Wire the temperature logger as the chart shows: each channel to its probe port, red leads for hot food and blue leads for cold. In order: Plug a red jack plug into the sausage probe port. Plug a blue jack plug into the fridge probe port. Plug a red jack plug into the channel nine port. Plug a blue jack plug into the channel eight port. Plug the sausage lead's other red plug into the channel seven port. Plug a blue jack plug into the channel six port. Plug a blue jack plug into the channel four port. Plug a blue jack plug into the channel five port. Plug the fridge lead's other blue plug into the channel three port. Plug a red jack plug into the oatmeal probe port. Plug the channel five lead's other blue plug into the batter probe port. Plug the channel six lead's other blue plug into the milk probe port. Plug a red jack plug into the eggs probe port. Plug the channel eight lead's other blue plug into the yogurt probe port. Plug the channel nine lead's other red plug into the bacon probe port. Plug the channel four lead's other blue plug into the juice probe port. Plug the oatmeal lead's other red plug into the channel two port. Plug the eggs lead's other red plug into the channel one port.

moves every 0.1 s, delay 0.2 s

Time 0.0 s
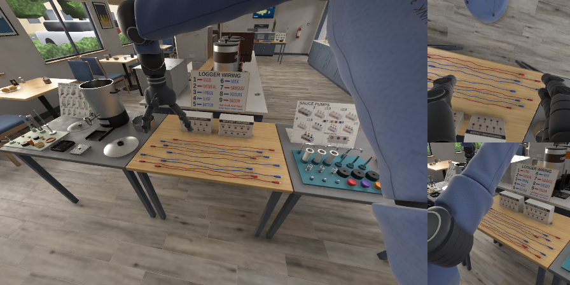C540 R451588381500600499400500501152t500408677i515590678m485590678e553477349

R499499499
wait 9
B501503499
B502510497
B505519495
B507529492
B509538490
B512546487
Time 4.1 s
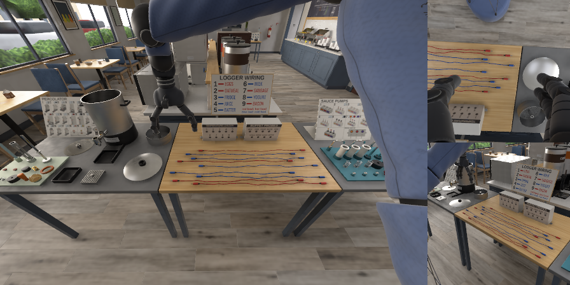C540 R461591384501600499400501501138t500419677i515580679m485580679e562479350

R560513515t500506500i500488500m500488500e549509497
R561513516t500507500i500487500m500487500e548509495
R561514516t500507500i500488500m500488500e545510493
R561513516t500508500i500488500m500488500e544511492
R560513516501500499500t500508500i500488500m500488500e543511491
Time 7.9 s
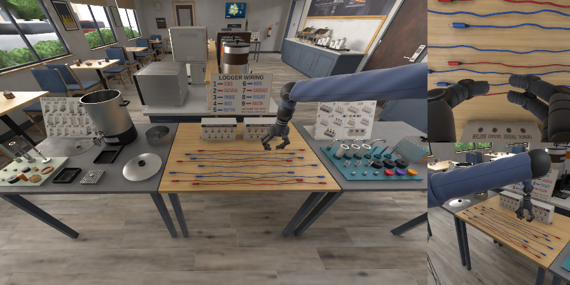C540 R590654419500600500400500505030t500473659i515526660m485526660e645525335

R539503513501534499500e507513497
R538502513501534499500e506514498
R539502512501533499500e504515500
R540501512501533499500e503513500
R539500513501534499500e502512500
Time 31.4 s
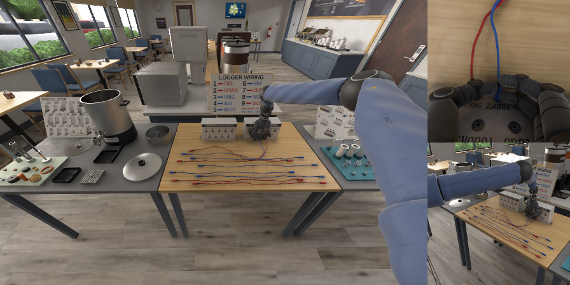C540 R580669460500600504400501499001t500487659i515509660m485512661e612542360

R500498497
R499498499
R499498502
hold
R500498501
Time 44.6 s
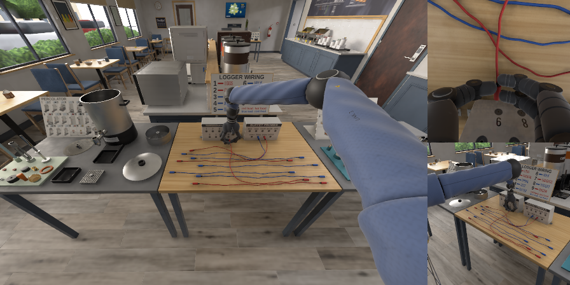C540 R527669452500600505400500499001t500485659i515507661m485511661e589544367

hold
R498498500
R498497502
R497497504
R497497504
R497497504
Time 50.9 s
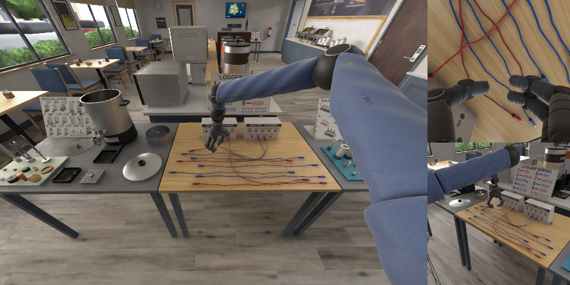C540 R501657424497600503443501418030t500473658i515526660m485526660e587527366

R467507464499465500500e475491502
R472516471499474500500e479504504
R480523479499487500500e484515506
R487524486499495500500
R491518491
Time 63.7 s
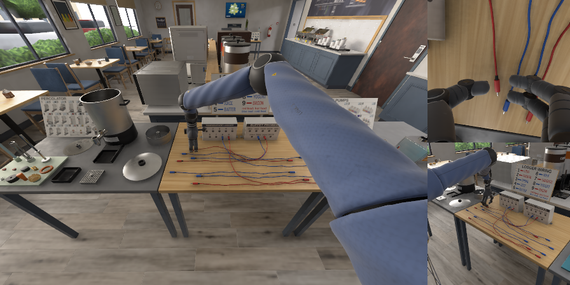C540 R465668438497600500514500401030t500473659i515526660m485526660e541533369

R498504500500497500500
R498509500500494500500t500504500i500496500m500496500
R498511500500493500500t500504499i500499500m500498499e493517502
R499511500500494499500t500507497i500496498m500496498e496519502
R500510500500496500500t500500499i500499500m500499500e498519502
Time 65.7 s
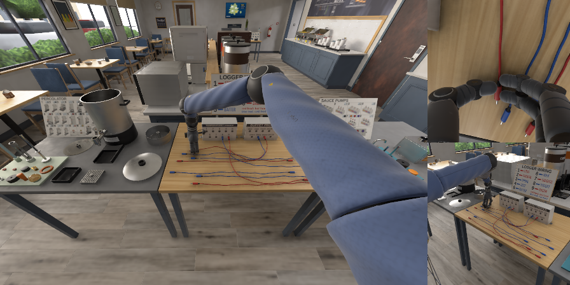C540 R464676438496600499525500403003t500485659i515510660m485513661e540541371

Rt500517489i500488492m500486492
hold
Rm500485492
hold
hold
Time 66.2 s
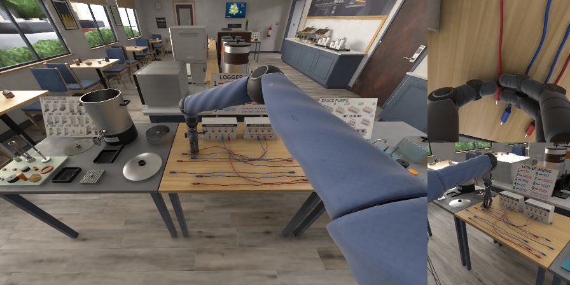C540 R464676438496600499525500403003t500486659i515510660m485513660e540541371

R499489498
R500478498500502499500
R502467499501512500500
R505464498500523500500
R514469496500531500500
R520478495500535500500
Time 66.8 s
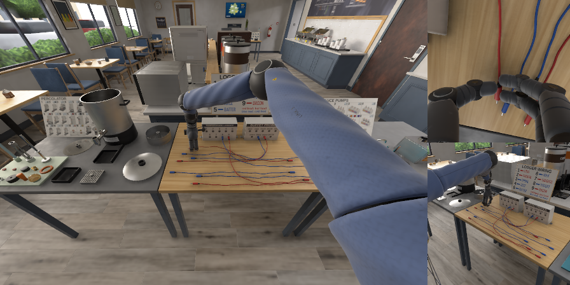C540 R465668438496600500517501401002t500486659i515509660m485513661e543536370

R527487494500536501500e534502501
R529493494499536501500
R530496496499536501500
R530498498499536500500
R530499502500536500500
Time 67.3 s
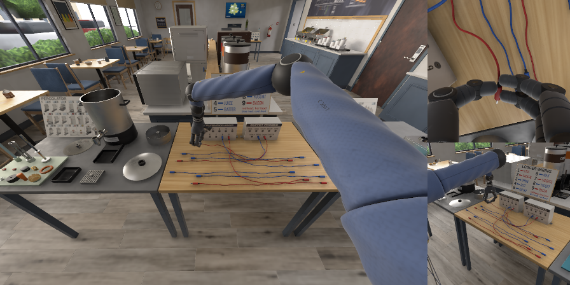C540 R476657436496600503455501411002t500486659i515509660m485513661e561534371

R529501504500536500500e523513499
R529501508500536500500e517510499
R527502512500535501500e510502499
R526508517500533500500e503505500
R524512523500528500500e500514501
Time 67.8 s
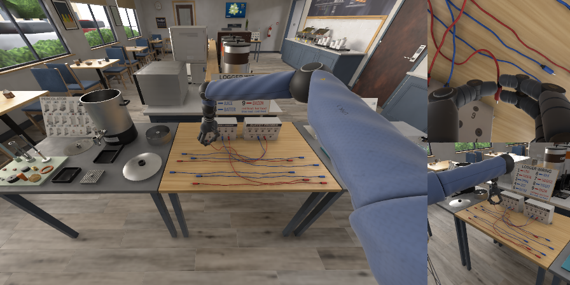C540 R492658438498600505409501459002t500486659i515509660m485513661e576540370

R516517525500516500500e491520503
R507518524e482518504
R500514518
R498509511
R499504504
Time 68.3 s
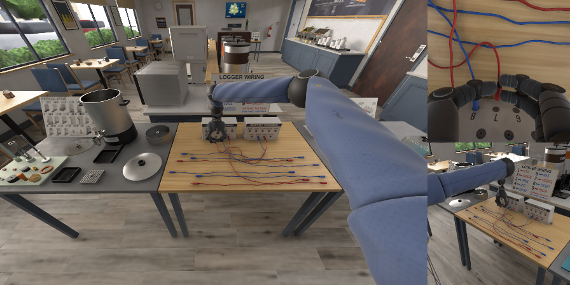C540 R503665450500600505400500498002t500486659i515509660m485513661e574545370

hold
R500498499501500500500
hold
hold
hold
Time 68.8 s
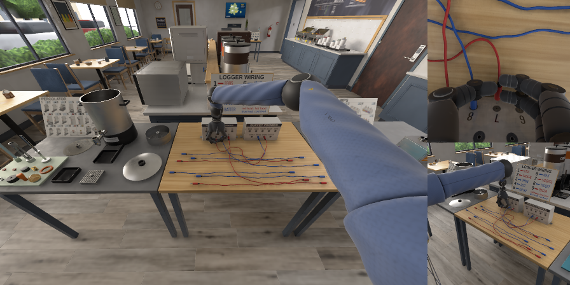C540 R503668453500600505400500498002t500486659i515509660m485513661e571547371

hold
R499499499501500500500
R499498501502500500500
R500498502503499500500
R500498503
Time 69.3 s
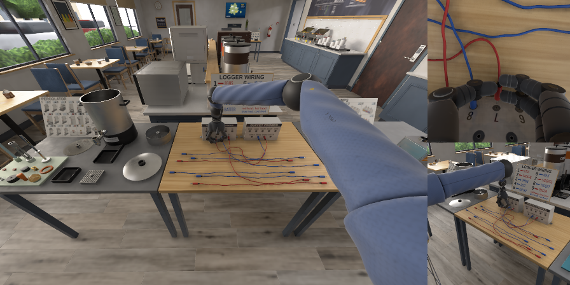C540 R503668454500600506400500498002t500486659i515509660m485513661e572547371

R500499503
R499499503
R499498504
R499498503
R499498502
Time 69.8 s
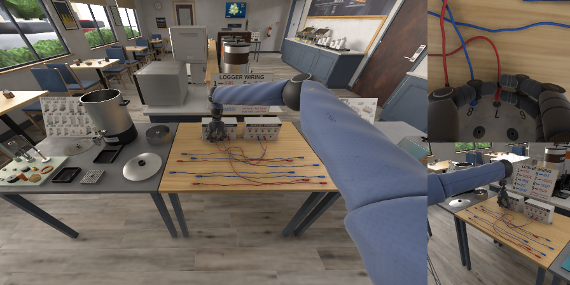C540 R503668456500600508400500497002t500486659i515509660m485513661e572547371

hold
R500499501
hold
hold
hold
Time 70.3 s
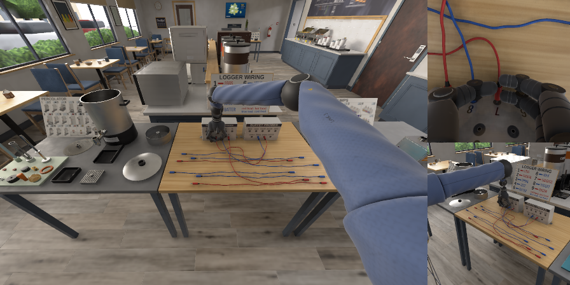C540 R503668457500600509400500497002t500486659i515509660m485513661e571548371

R499498503
R499498505
R499499506
R499498506
R499498507
hold
R499498503
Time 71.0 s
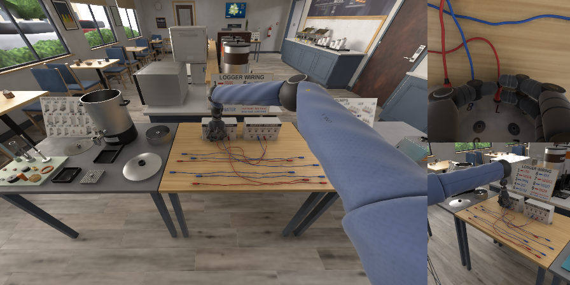C540 R503668459500600508400500497002t500486659i515509659m485513661e569548372

R499498499
R499498497
hold
R499498499t500515490i500489494m500485492
R499498501
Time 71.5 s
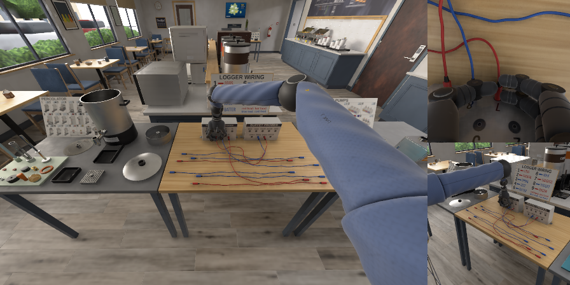C540 R503668459500600509400500497002t500486659i515509659m485513661e569548371

Rt500512492i500493495m500489493
R499498500t500503497i500501498m500497497
Rt500495500i500509500m500505499
Rt500493501i500510501m500506499
Rt500492501i500509501m500507500
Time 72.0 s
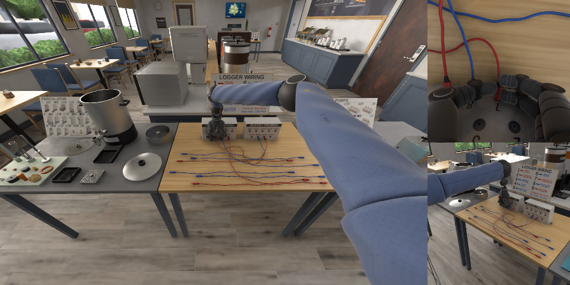C540 R503668460500600508400500497002t500486659i515509659m485513661e568549371

Rt500493501i500504501m500503501
R500499498t500495500m500501500
R500491495t500494500i500502500m500502500
R499482490
R496475479500494500500t500499500
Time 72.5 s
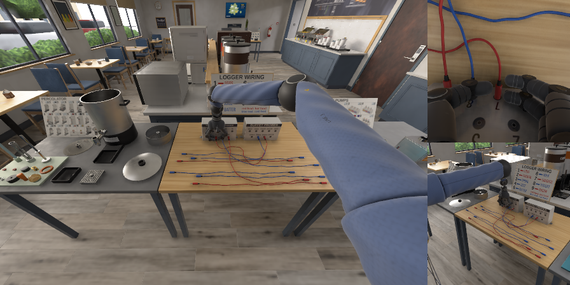C540 R503668460500600509400500497019t500478659i515519660m485519660e569548371

R491474468499486499500i500503500m500503500e515479496
R485480466499477499500t500499500i500505500m500505500e507479497
R478489470499469499500e498482498
R474496473498465499500e489488500
R472498475498465499500
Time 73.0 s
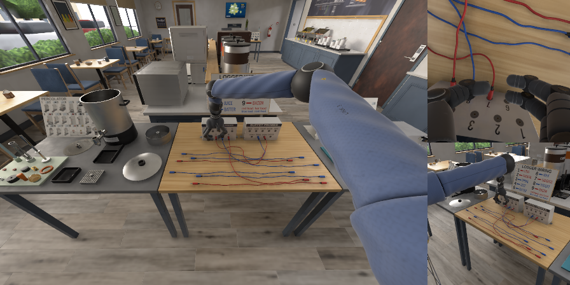C540 R500657448499600509403501477026t500475659i515523660m485523660e576538370

R471498476499465499500
R471498475499465499500
R471498475499465499500
R472498476499466498500e475489500
R472502477499466498500e472490500
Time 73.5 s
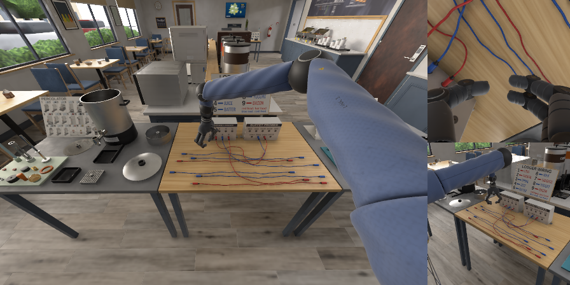C540 R485657434496600505437501422030t500473659i515526660m485526660e570531369

R472509477499466499500e472497501
R476517481499474500500e476506502
R483523486499484500500
R488522490500492500500
R492516493500498500500
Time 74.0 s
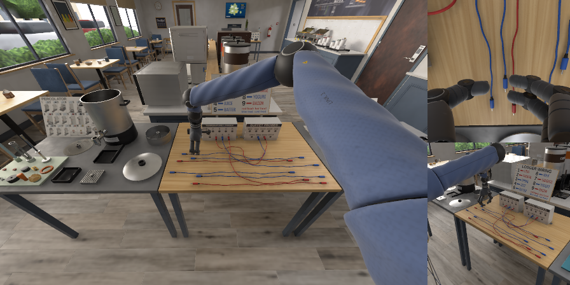C540 R471661423497600501493501400030t500473659i515526660m485526660e558526369

R496508495
R498502498
hold
hold
R500504498499500500500
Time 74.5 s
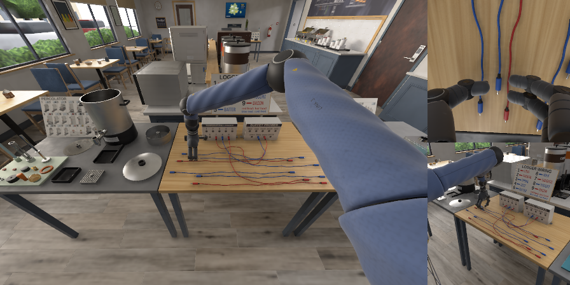C540 R468669420497600500500500400030t500473659i515526660m485526660e554531370

R501509498t500504500i500496500m500496500
R501512498498500500500t500504499i500498499m500498499
R500512499498500500500t500503500i500497500m500497500
R500510499t500502499i500498499m500498499
R499506499t500505497i500495498m500495498
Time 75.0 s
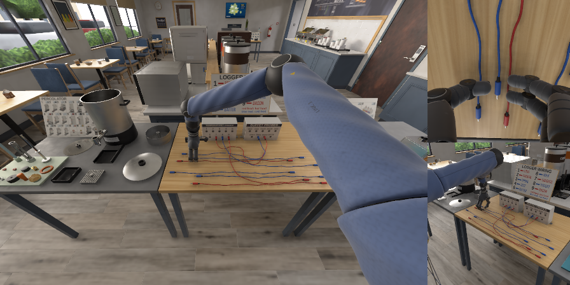C540 R468673419497600497500497400024t500476658i515523660m485524660e554534371

R499503499500500500500t500500499i500499500m500499500
Rt500502499i500497499m500497499
R499500499t500502502i500497501m500497501
hold
Rt500503502i500497501m500497501
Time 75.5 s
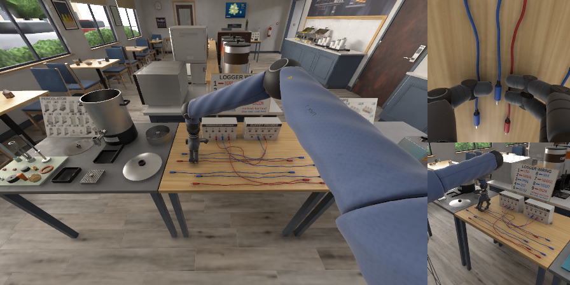C540 R468676419497600497500497400018t500479657i515520659m485520659e553537371

Rt500503501i500496501m500496501
Rt500504500i500496500m500496500
Rt500504500i500495500m500495500
Rt500504500i500495500m500495500
Rt500501500i500495500m500495500
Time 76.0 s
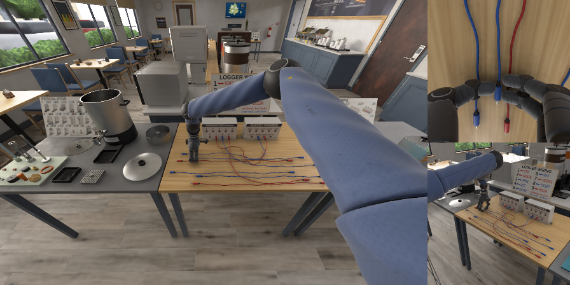C540 R468676419497600497500497400008t500484659i515515660m485515660e553537371

Rt500498500i500495500m500501500
Ri500495500
Ri500495500
Ri500495500
Ri500494500
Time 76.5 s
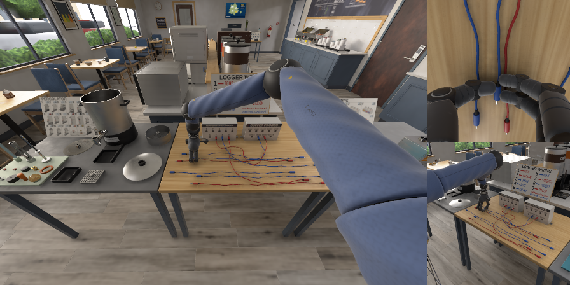C540 R468676420497600497500497400004t500484659i515509660m485513660e553537371

Rt500504498i500498498m500497498
Rt500505498
Ri500498498m500496499
Rt500505498i500497498m500496499
Rm500495498
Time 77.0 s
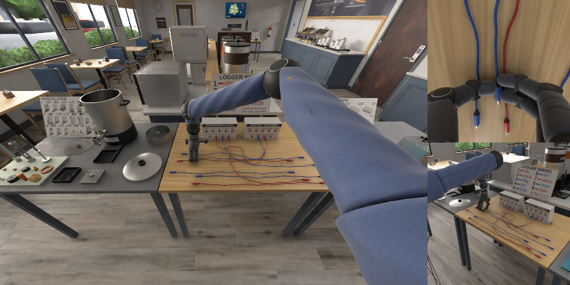C540 R468676420497600497500497400003t500484658i515507660m485514660e553537371

Rt500505498i500496498
Rt500506497
Rt500503498i500500498m500497498
Rt500498499i500506499m500502499
Rt500495500i500511500m500505500
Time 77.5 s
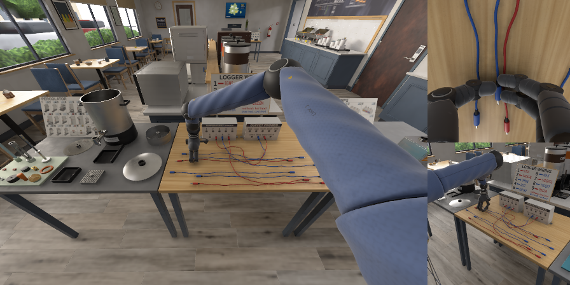C540 R468676420497600497500497400003t500485659i515507660m485514660e553537371

Rt500494501i500511501m500506501
Rt500496501i500510501
Ri500507500m500502500
Ri500505500
hold
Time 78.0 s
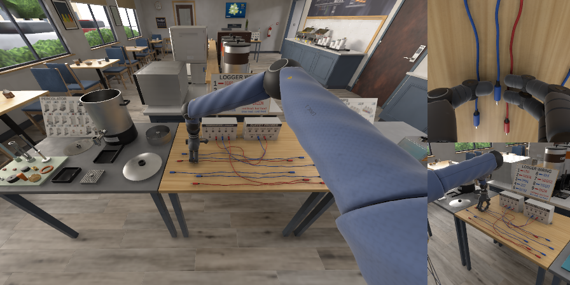C540 R468676419497600497500497400017t500480659i515519660m485519660e553537371

Ri500501501
Rt500505500i500498501m500496500
Ri500496500m500495500
Rt500505500i500495500m500495500
Rt500503500i500495500m500495500
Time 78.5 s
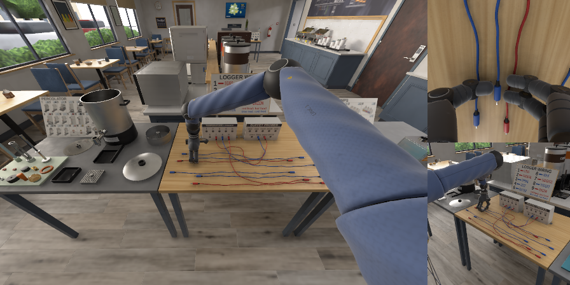C540 R468676419497600497500497400015t500481659i515521660m485518660e553537371

Rt500503500i500495500m500495500
Rt500498500i500495500m500498500
Ri500495500m500501500
Ri500495500
R500499499i500495500
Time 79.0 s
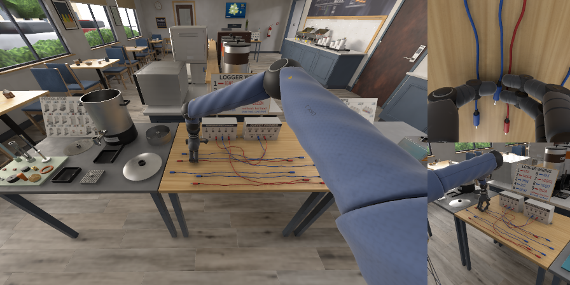C540 R468676419497600497500497400006t500484659i515514660m485512660e553537371

Ri500495500
Ri500495500
R499499499i500495500
Ri500495500
Rt500504498i500498498m500497498
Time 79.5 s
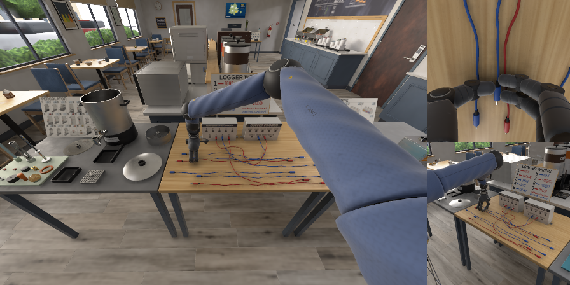C540 R469676419497600497500497400005t500483659i515508660m485513660e553537371

Rt500505498i500498498
hold
Rm500496499
Rt500505498i500497498
Rm500495498
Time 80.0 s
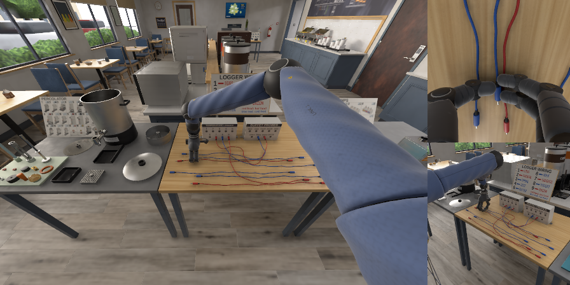C540 R468676419497600497500497400003t500484658i515507660m485513660e553537371

R499498499i500496498
R499490499t500506497i500495497m500494497
R500480500500503500500
R505473506500513500500t500507496i500494496m500494497e505490499
R511472513500524500500e511493499
